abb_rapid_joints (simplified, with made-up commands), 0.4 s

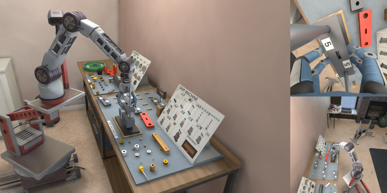R joints -10 31 99 0 50 -22, 834 99 178, 0 0 -100, 84 54 0, 49, tips 18 -38 146, 18 26 146, -18 39 146, -18 -26 146. Torso joints 418. Base. Camera 1455 -861 798, -41 80 -44, 88 47 4
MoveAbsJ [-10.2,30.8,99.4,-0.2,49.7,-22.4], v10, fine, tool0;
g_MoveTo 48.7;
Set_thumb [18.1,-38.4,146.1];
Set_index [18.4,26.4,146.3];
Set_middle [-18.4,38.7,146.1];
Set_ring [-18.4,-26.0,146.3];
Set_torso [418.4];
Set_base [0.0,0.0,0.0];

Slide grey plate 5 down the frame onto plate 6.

MoveAbsJ [-10.2,34.7,101.5,-0.2,43.7,-22.4], v150, fine, tool0;
g_MoveTo 34.3;
Set_thumb [18.1,-13.6,140.1];
Set_index [18.4,-12.8,127.3];
Set_middle [-18.4,-1.0,133.9];
Set_ring [-18.4,11.4,128.4];
Set_base [0.0,-0.1,0.0];
